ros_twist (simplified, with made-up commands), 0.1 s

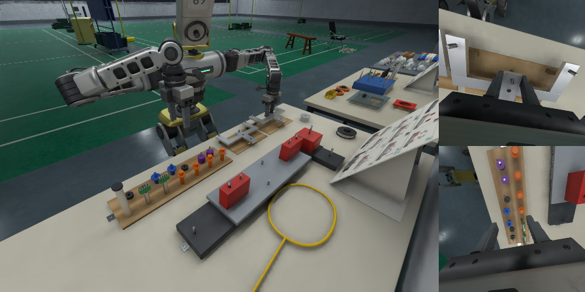R 329 -270 244, 0 0 -100, 100 9 0, 60. L 272 337 49, 0 1 -100, -3 100 1, 36. Base. Camera 846 -560 559, -60 54 -58, 67 75 1

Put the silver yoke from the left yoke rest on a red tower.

right_twist: {linear: {x: 0.000, y: 0.000, z: 0.000}, angular: {x: 0.00, y: 0.00, z: 0.00}}
right_gripper: {position: 0.060}
left_twist: {linear: {x: 0.038, y: -0.041, z: 0.164}, angular: {x: 0.00, y: 0.00, z: 0.61}}
left_gripper: {position: 0.026}
cmd_vel: {linear: {x: 0.000, y: 0.000}, angular: {z: 0.00}}
